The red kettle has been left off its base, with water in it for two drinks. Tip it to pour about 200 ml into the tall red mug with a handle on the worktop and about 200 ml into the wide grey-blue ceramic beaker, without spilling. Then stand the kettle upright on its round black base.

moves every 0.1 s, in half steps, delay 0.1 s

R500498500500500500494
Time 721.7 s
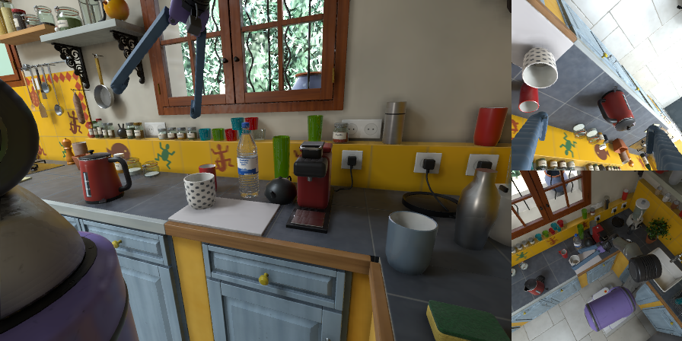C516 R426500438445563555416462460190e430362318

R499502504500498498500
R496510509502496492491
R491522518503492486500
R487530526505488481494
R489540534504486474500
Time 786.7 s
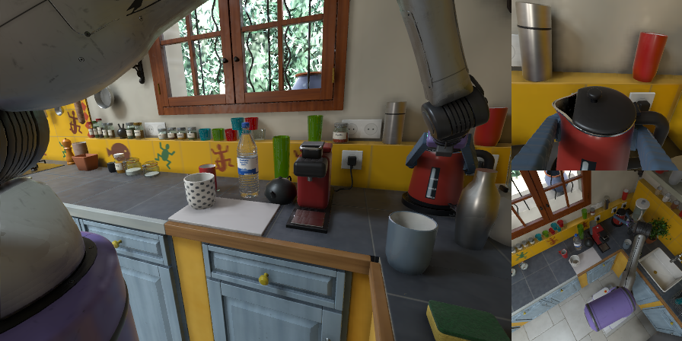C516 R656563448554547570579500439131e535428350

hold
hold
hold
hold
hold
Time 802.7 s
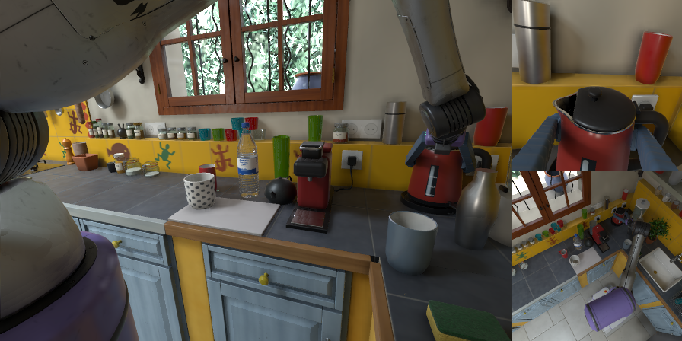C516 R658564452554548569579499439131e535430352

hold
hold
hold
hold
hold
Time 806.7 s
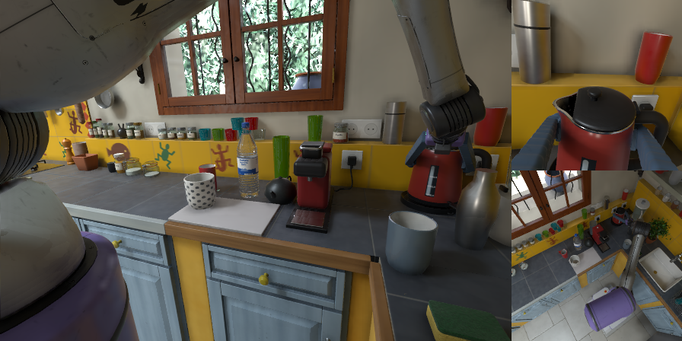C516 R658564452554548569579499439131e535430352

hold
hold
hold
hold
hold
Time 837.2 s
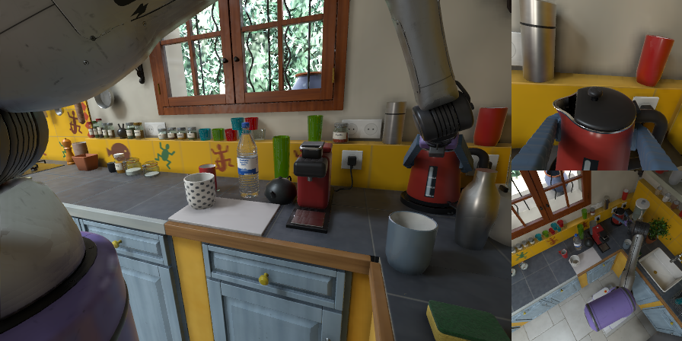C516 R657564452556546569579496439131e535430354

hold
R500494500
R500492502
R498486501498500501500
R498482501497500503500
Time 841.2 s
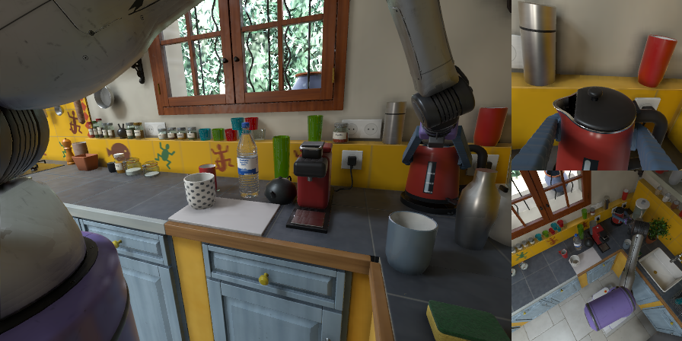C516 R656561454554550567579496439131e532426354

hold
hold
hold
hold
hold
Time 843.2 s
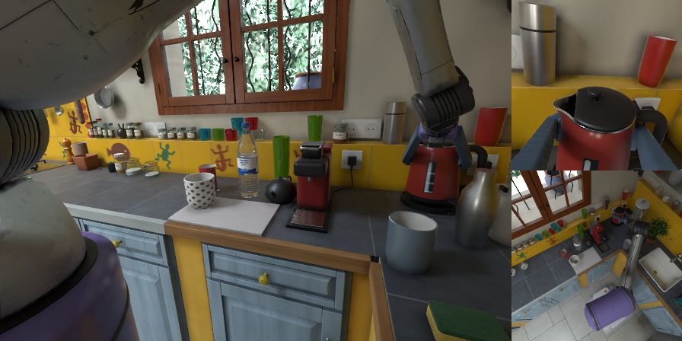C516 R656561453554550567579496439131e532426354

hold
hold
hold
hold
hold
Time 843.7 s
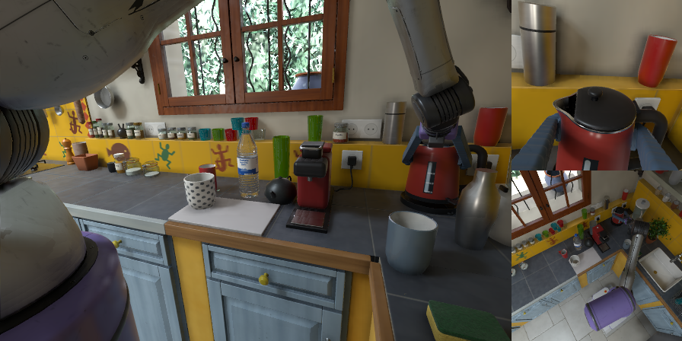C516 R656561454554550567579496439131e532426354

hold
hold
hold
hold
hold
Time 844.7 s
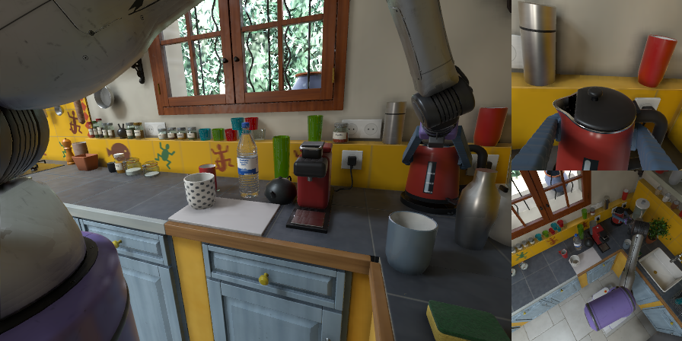C516 R656561453554550567579497439131e532426354

hold
hold
hold
hold
hold
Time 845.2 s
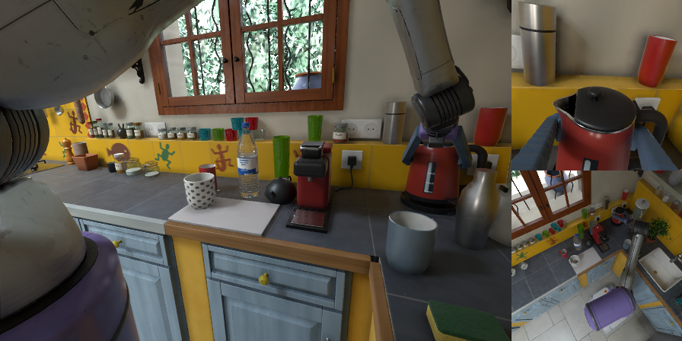C516 R656561453554550567579496439131e532426354

hold
hold
hold
hold
hold
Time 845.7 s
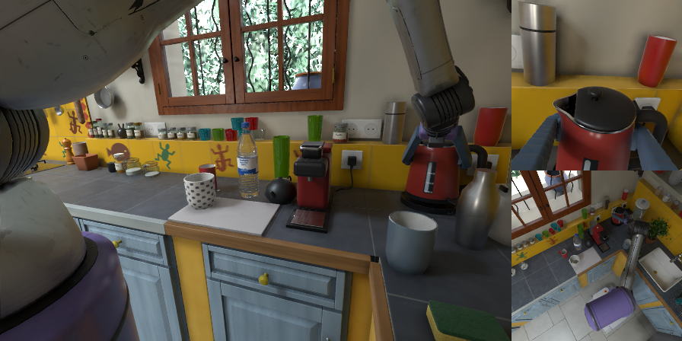C516 R656561454554550567579496439131e532426354

hold
hold
hold
hold
hold
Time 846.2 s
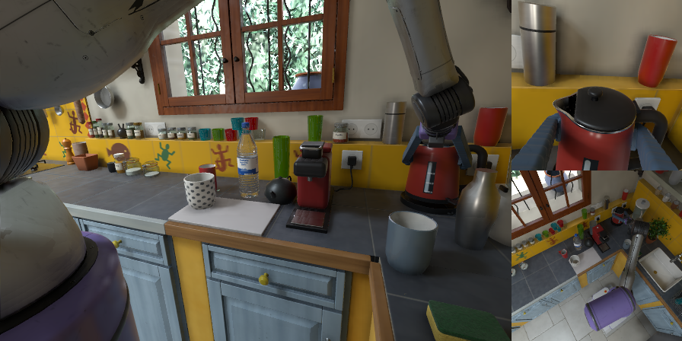C516 R656561453554550567579496439131e532426354

hold
hold
hold
hold
hold
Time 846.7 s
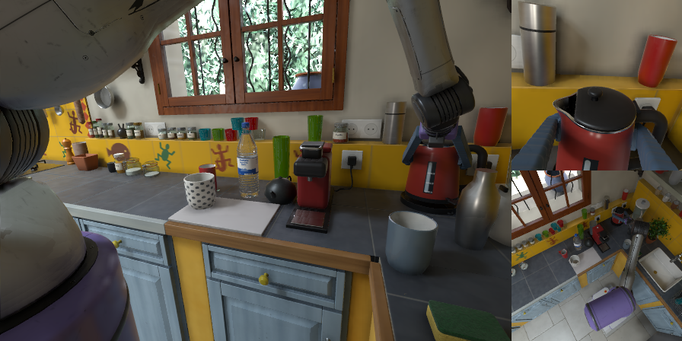C516 R656561453554550567579496439131e532426354

hold
hold
hold
hold
hold
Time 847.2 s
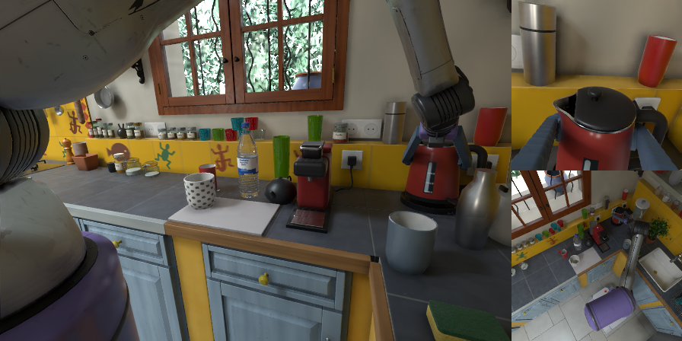C516 R656561454554550567579496439131e532426354

hold
hold
hold
hold
hold
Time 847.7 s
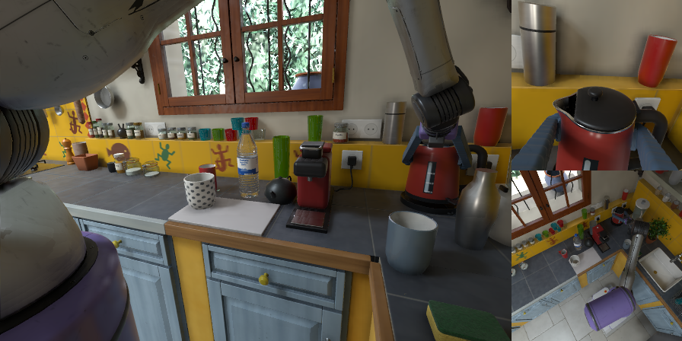C516 R656561454554550567579496439131e532426354

hold
hold
hold
hold
hold
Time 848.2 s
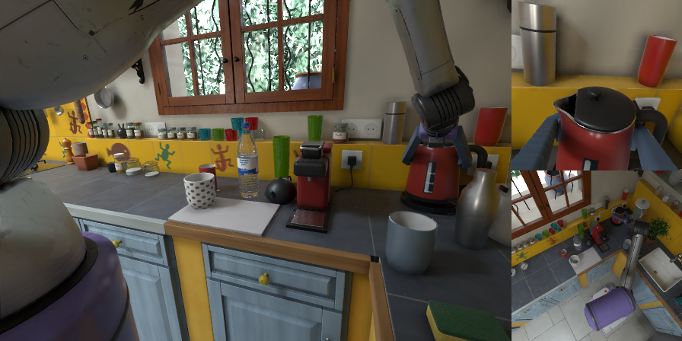C516 R656561453554550567579496439131e532426354

hold
hold
hold
hold
hold
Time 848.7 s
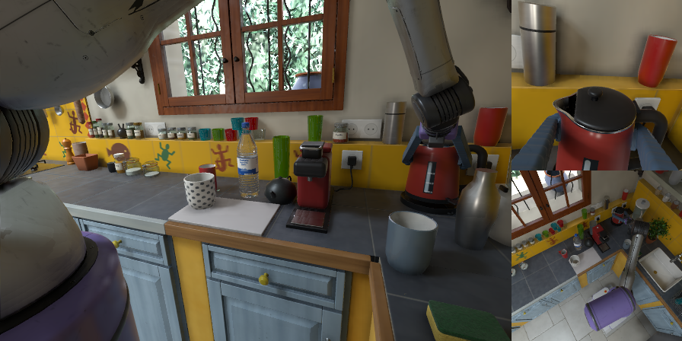C516 R656561453554550567579496439131e532426354

hold
hold
hold
hold
hold
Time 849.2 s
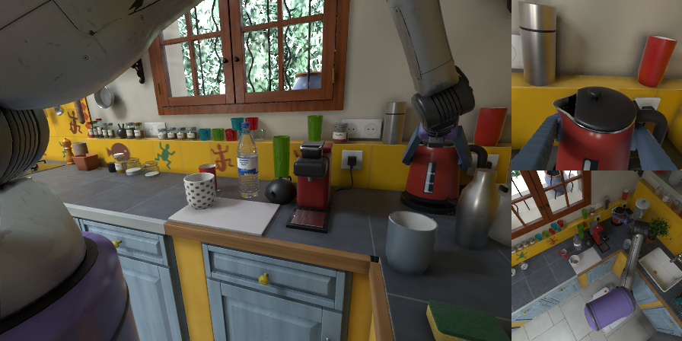C516 R656561454554550567579497439131e532426354

hold
hold
hold
hold
R497492497
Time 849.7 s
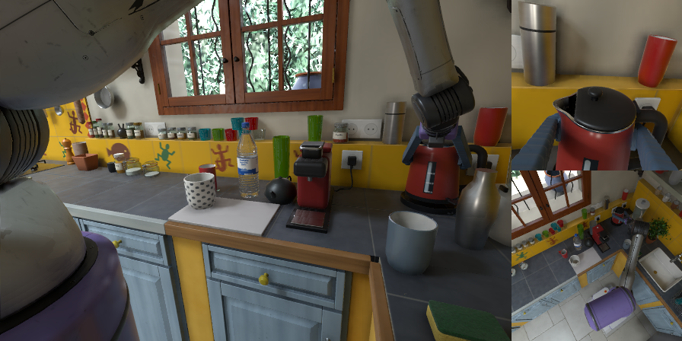C516 R656561454554550567579496439131e532426354

R495494497
R494498499
R494500499499500496500
R495502497
R495504497
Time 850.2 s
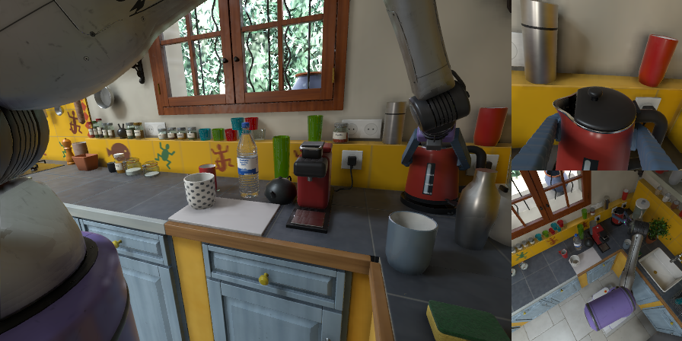C516 R656563454556549567579495438131e532427355

R497504497
R499504498
R498504500
hold
R499502498498498501500
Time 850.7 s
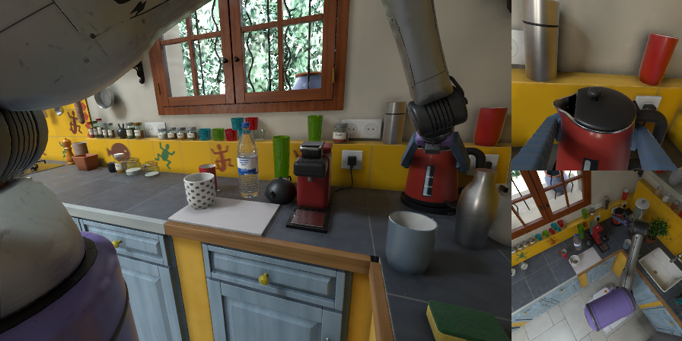C516 R655564453556548567579495438131e533428355

hold
hold
hold
hold
hold
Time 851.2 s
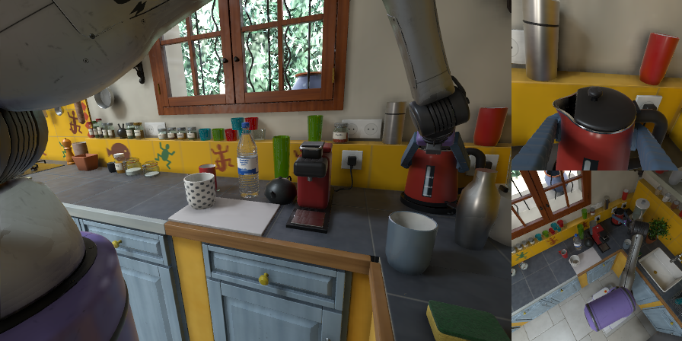C516 R655564453555549568579495439131e533428355

hold
hold
hold
hold
hold
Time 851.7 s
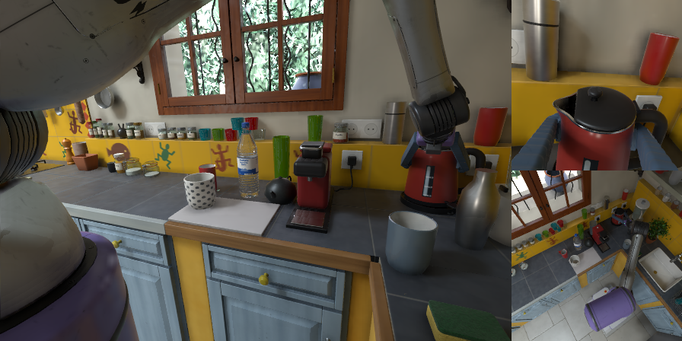C516 R655564453555549568579495439131e533428355

hold
hold
hold
hold
hold
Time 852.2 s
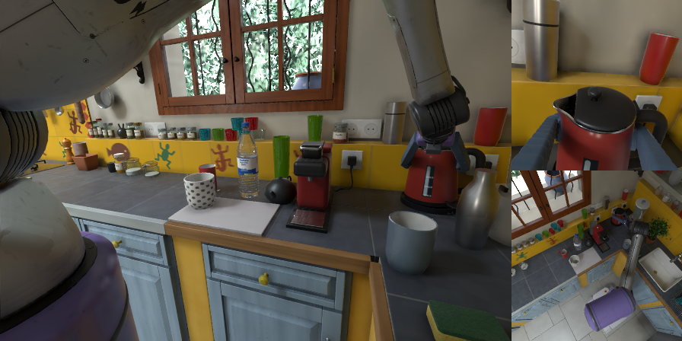C516 R655564453555549568579495439131e533428355

hold
hold
hold
hold
hold
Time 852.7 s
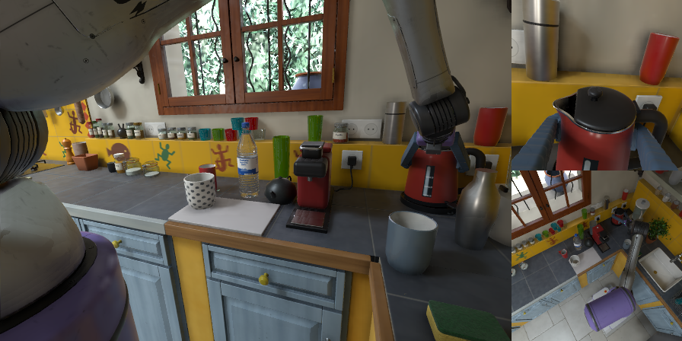C516 R655564453555549568579495439131e533428355

hold
hold
hold
hold
hold
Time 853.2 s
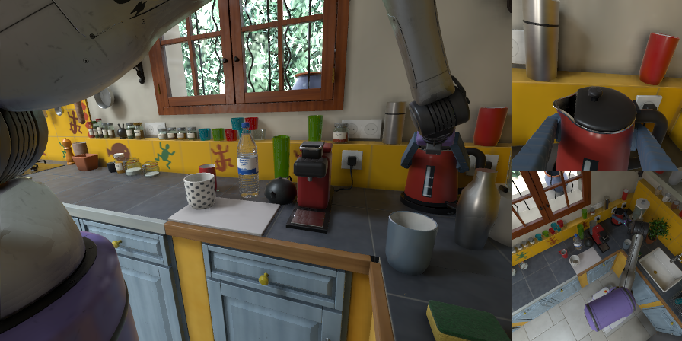C516 R655564453555549568579495439131e533428355

hold
hold
hold
hold
hold
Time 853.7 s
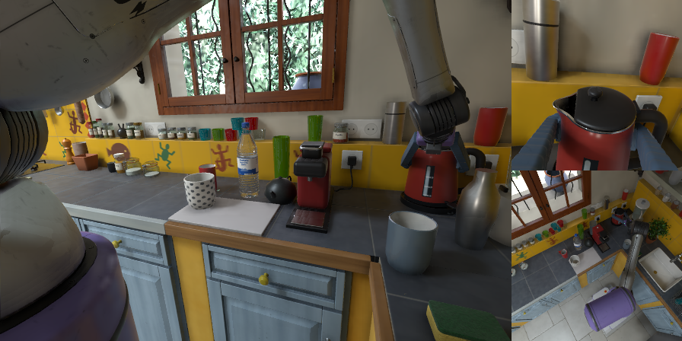C516 R655564453555549568579495439131e533428355

hold
hold
hold
hold
hold
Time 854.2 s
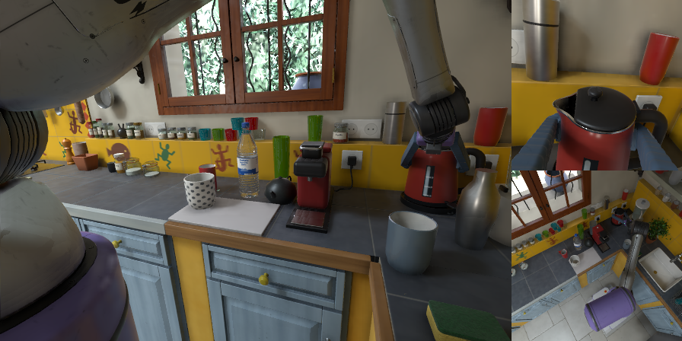C516 R655564453555549568579495439131e533428355

hold
hold
R498500500498500501523
hold
R500498500498500500500
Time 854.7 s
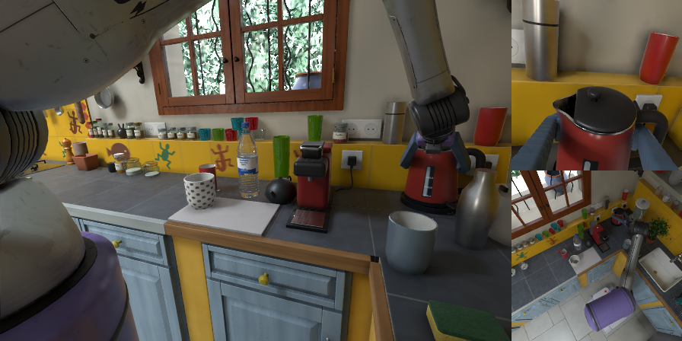C516 R655565454555549568579496439154e533428355

hold
hold
hold
hold
hold
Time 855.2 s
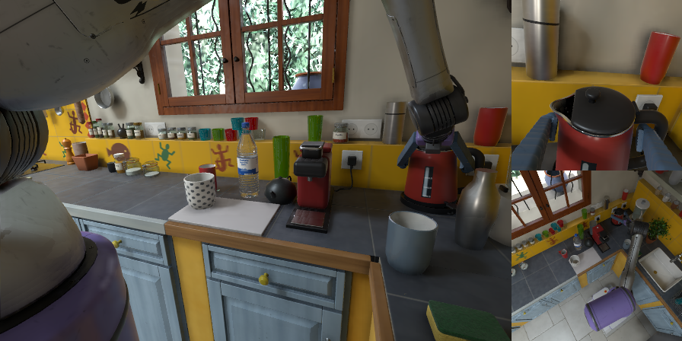C516 R655565454555549567579495439154e533428355

hold
hold
hold
hold
hold
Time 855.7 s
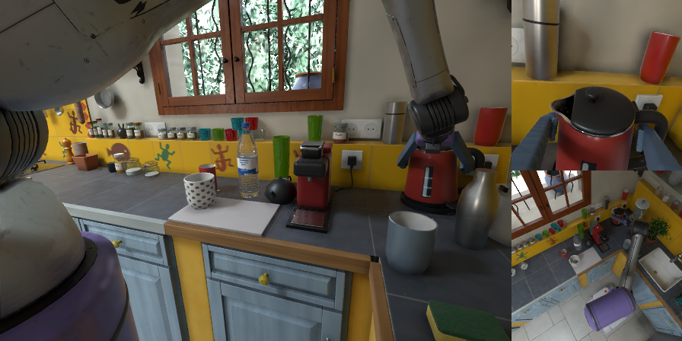C516 R655565454555549567579495439154e533428355

hold
hold
hold
hold
hold
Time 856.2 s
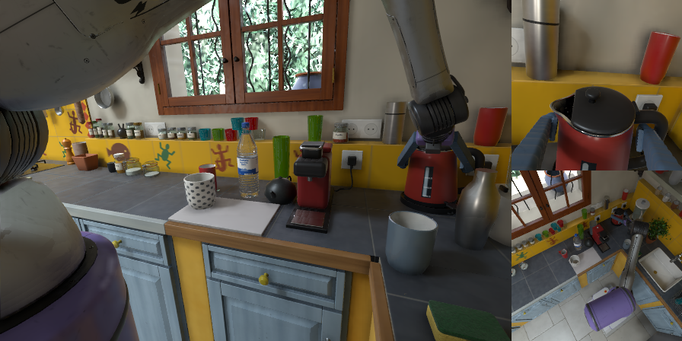C516 R655565454555549567579495439154e533428355

hold
hold
hold
hold
hold
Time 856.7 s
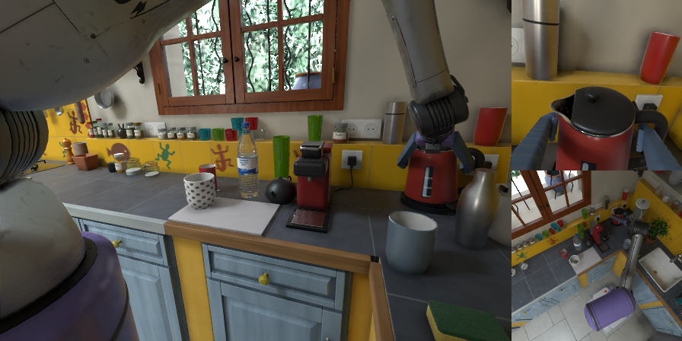C516 R655565454555549567579495439154e533428355

hold
hold
hold
hold
hold
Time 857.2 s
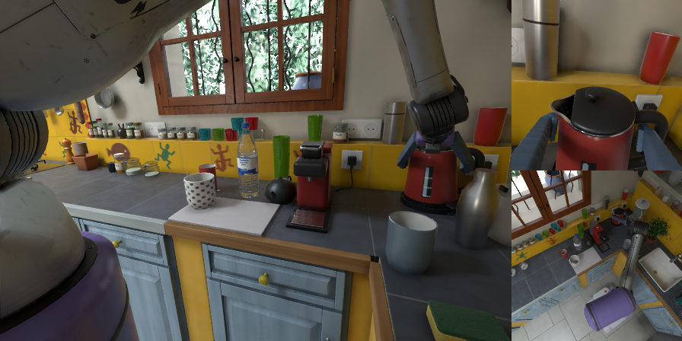C516 R655565454555549567579495439154e533428355

hold
hold
hold
hold
hold
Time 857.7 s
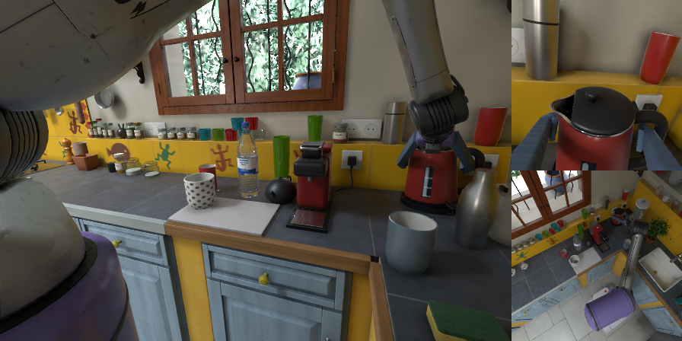C516 R655565454555549567579495439154e533428355

hold
hold
hold
hold
hold
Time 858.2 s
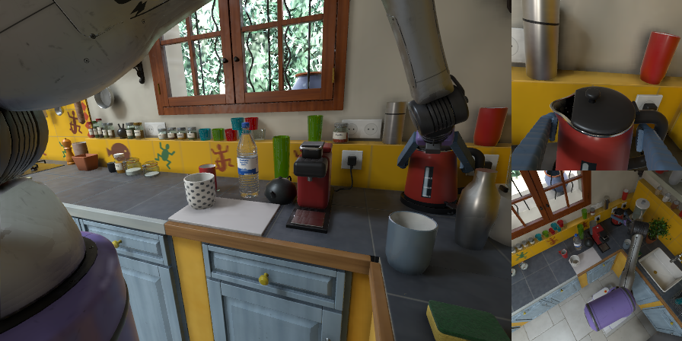C516 R655565454555549567579495439154e533428355

hold
hold
hold
hold
hold
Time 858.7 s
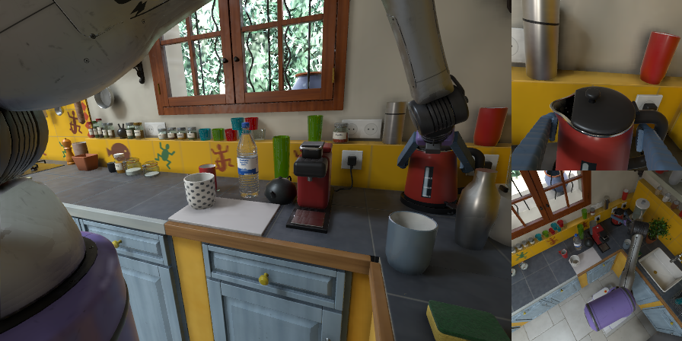C516 R655565454555549567579495439154e533428355

hold
hold
hold
hold
hold
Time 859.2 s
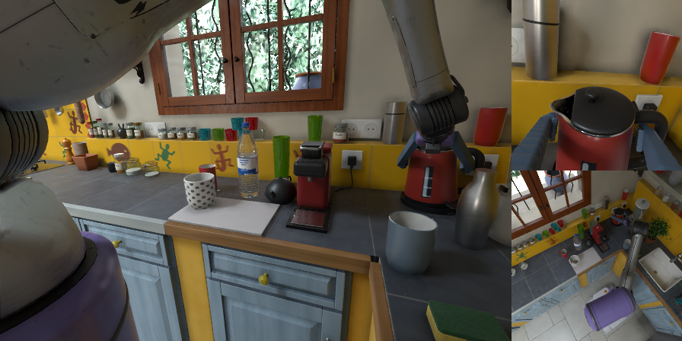C516 R655565454555549567579495439154e533428355

hold
hold
hold
hold
hold
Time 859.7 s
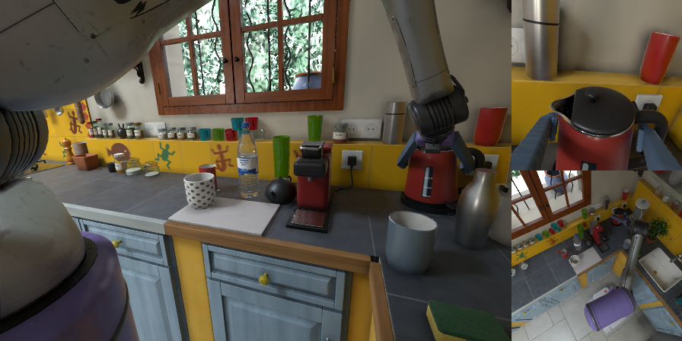C516 R655565454555549567579495439154e533428355

hold
hold
hold
hold
hold
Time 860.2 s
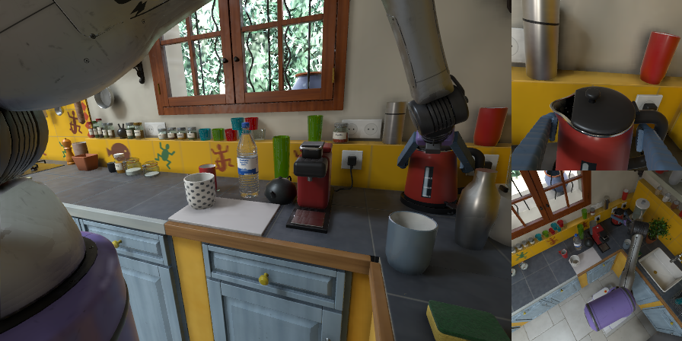C516 R655565454555549567579495439154e533428355

hold
hold
hold
hold
hold
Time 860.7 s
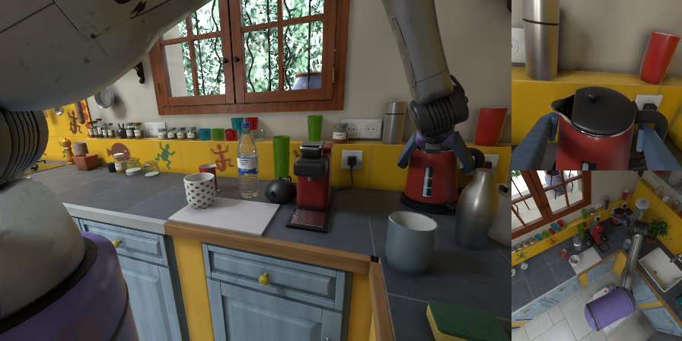C516 R655565454555549567579495439154e533428355

hold
hold
hold
hold
hold
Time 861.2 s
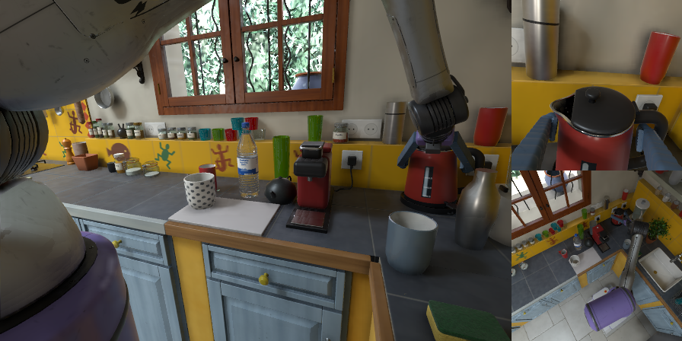C516 R655565454555549567579495439154e533428355

hold
hold
hold
hold
hold
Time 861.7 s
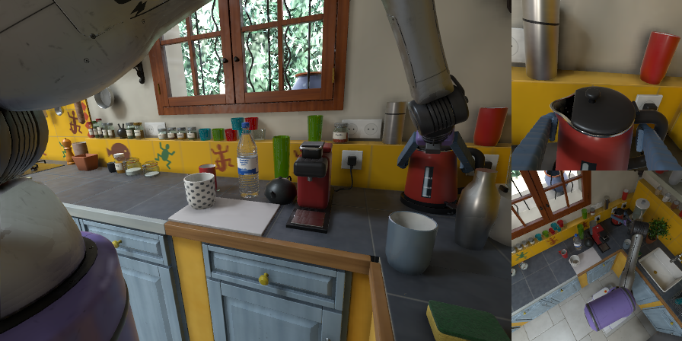C516 R655565454555549567579495439154e533428355

hold
hold
hold
hold
hold
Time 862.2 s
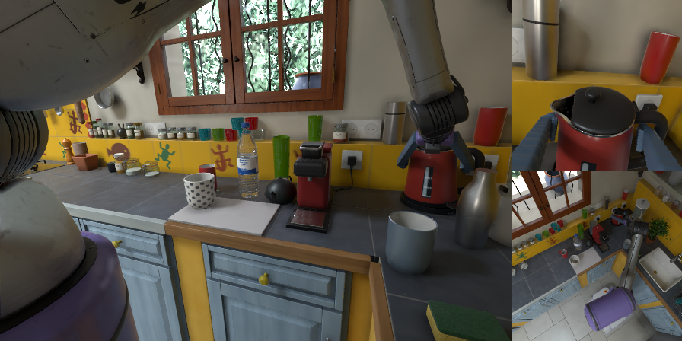C516 R655565454555549567579495439154e533428355

hold
hold
hold
hold
hold
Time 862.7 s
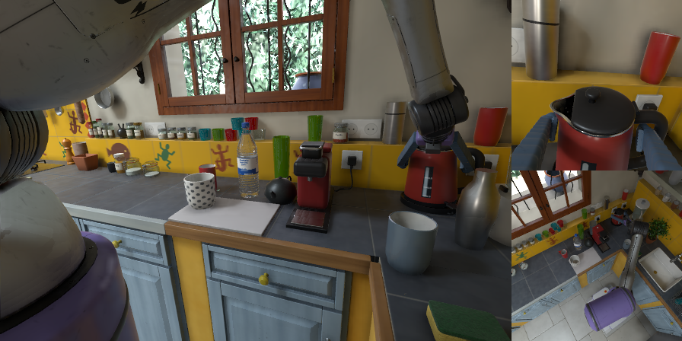C516 R655565454555549567579495439154e533428355

hold
hold
hold
hold
hold
